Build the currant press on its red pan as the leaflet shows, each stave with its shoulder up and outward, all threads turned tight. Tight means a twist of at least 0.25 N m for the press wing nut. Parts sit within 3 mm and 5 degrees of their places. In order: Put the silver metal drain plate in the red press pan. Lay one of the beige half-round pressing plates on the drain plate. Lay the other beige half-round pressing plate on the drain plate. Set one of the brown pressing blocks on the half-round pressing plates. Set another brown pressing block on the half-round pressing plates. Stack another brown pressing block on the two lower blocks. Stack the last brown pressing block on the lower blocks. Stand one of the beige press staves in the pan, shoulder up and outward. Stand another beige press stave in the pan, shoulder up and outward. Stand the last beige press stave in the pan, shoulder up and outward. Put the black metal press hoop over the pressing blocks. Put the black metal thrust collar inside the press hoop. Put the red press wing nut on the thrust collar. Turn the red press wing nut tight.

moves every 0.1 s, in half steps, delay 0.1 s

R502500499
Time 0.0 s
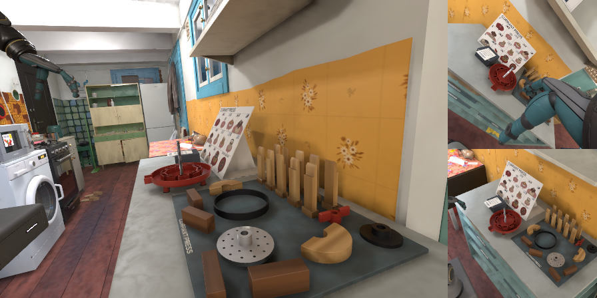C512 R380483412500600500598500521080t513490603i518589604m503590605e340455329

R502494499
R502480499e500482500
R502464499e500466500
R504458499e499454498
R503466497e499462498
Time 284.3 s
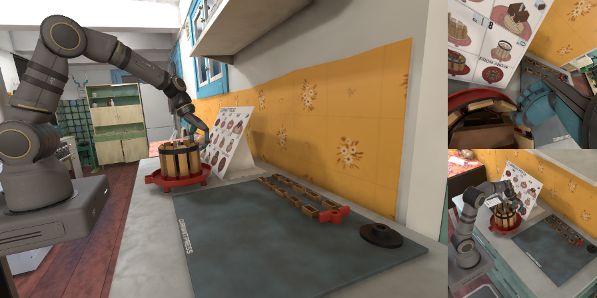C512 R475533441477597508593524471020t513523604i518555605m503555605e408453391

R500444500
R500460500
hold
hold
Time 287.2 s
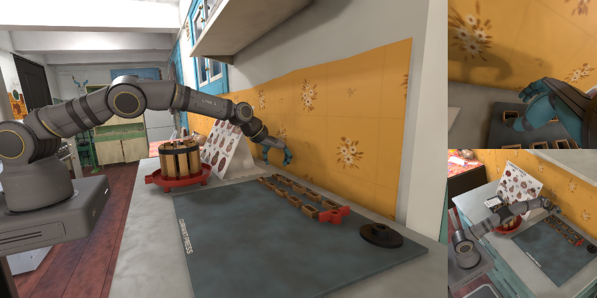C512 R542552429506594533598501480044t513511604i518567605m504567605e442490388

R502504499
hold
hold
hold
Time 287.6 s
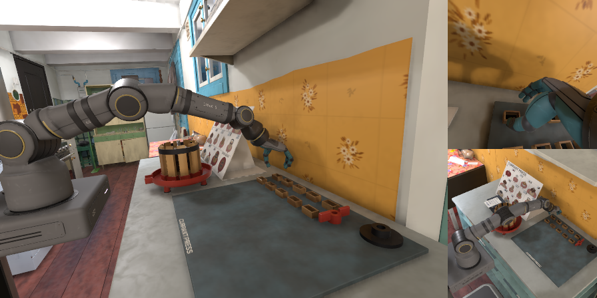C512 R543554429507594534598500480044t513511604i518567605m504567605e442492389

B500495500
B500485500
B500473500
B500462500
B499453500
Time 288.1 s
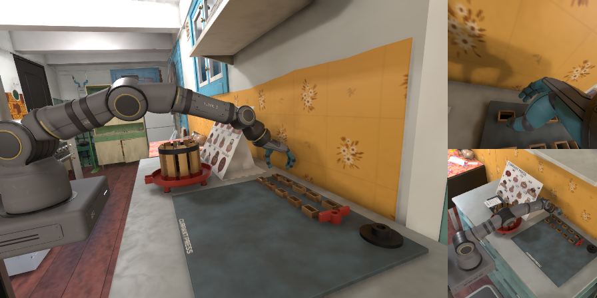C512 R544554425507594533598500480044t513511604i518567605m504567605e444492384

B499444499
B499437499
B499432499
B499428500
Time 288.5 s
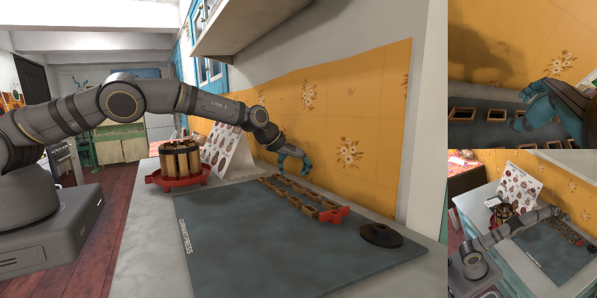C512 R550554404507594533598500480044t513511604i518567605m504567605e450492363

B499426500
B500426500
B500429499
B500433499
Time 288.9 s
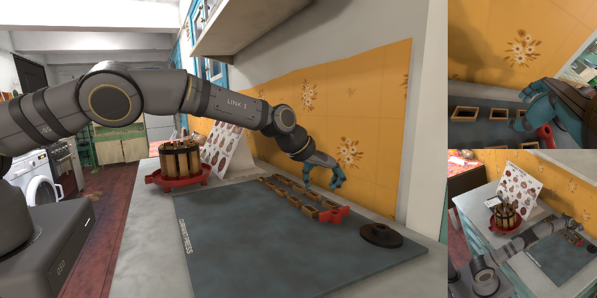C512 R559554376507594534598500480044t513511604i518567605m504567605e459492336

B499439500
B499446500
B499455500
B500465500
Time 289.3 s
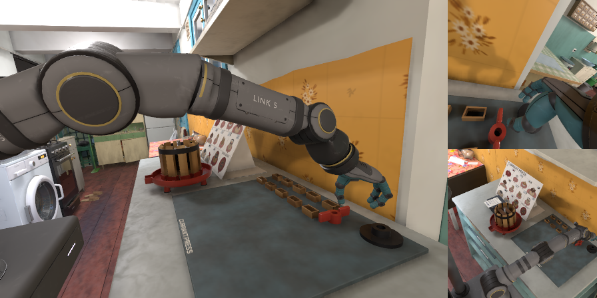C512 R567554352507594534598500479044t513511604i518567605m504567605e466492312

B500476500
B500487500
hold
hold
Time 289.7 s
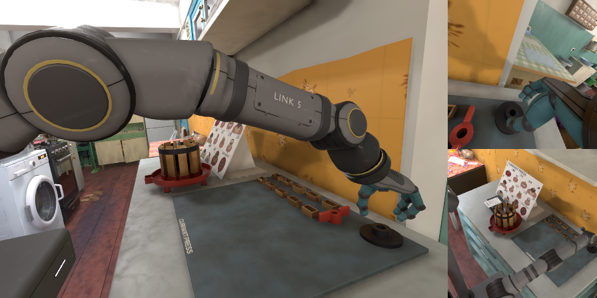C512 R570554342507594534598500479044t513511604i518567605m504567605e469492302

hold
hold
hold
hold
hold
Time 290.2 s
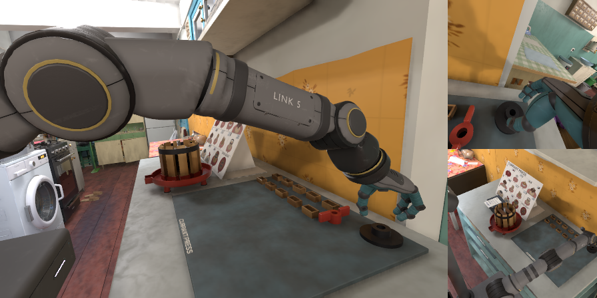C512 R570554342507594534598500479044t513511604i518567605m504567605e469492302

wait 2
R500502500
R503518501
R505534502
R505548502
R503548501
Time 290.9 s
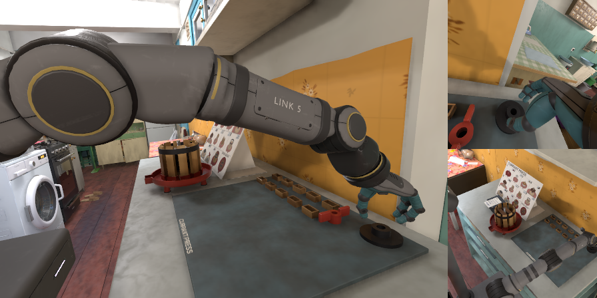C512 R570556342507594533598500479044t513511604i518567605m504567605e470494302

R500534500
hold
Rt500500501
Rm499501501
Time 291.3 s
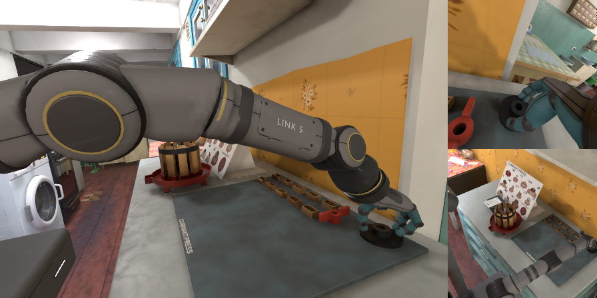C512 R571562343507594534598500479044t513511604i518567605m504567604e471497303

hold
Rt500503500i500497500m499499501
Rt500505500i500495500m500496501
hold
Rt500505500i500495500m500496501
Rt500505500i500495500m499495500
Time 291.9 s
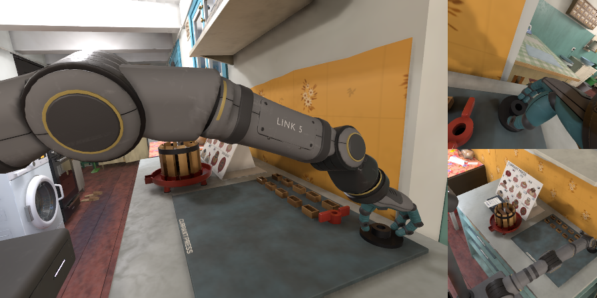C512 R571562342507594534598500479037t513515605i518563605m504566605e471497303

Ri500495500m499495500
Rt500505500i500495500m499495500
Rt500505500i500495500m500495500
Rt500505500i500495500m500495500
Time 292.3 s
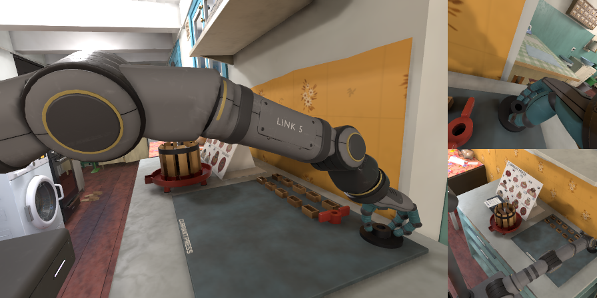C512 R571562342507594533598500479028t513519605i517558605m504562605e471497303

Rt500499500i500501500
Rm500496500
R500504500m500496500
hold
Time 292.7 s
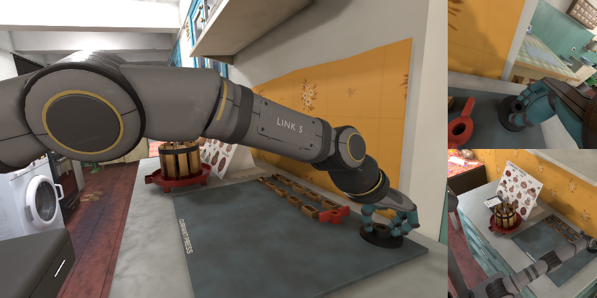C512 R571562342507594534598500479026t513519605i518558606m504558605e471497303

Rt500506499i500497499m499500500
Rt501515497i500491498m500498500
Rt502522493i500487496m500495498
R497500499t502523493i499486496m500493498
R496486501i499486496
R489466506
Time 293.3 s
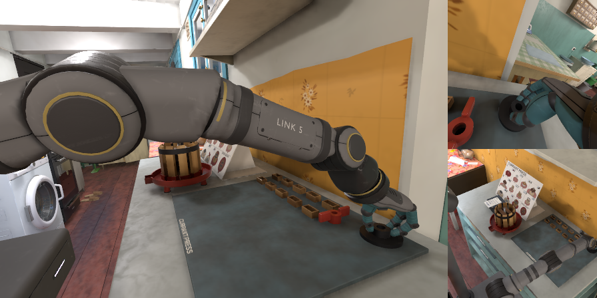C512 R571562343507594533598500479021t512522604i518556605m504556604e471497303

R459450521500504500500t502515496i500490497m500495499
R424442536500508500500t503517495i500488496
R392442549500510500500t503519494i500487496m501494498
R379444554500512500500t503521493i499485495m501493497
